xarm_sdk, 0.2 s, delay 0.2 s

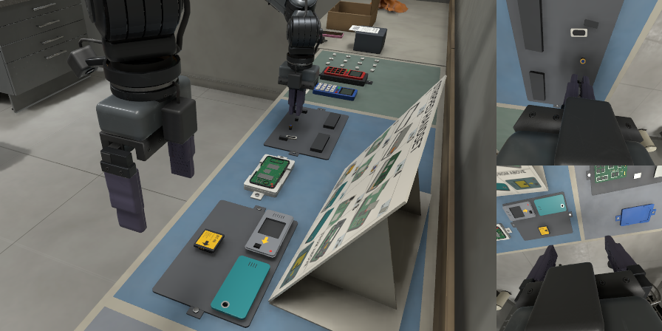R 307 -384 258, 0 0 -100, 0 -100 0, 94. L 286 293 51, 0 0 -100, -100 0 0, 9. Base. Camera 532 -689 540, -30 77 -56, 93 37 2
right.set_servo_cartesian([306.6, -383.8, 257.9, -179.9, 0.0, 0.0])
right.set_gripper_position(850)
left.set_servo_cartesian([285.7, 293.2, 50.8, -179.9, 0.0, -90.2])
left.set_gripper_position(81)
base.move(0.0, 0.0, 0.0)

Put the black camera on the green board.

right.set_servo_cartesian([306.6, -384.9, 258.2, -180.0, 0.0, 0.0])
left.set_servo_cartesian([287.8, 199.9, 68.8, -180.0, 0.0, -90.7])
left.set_gripper_position(57)
base.move(0.1, 0.0, 0.0)
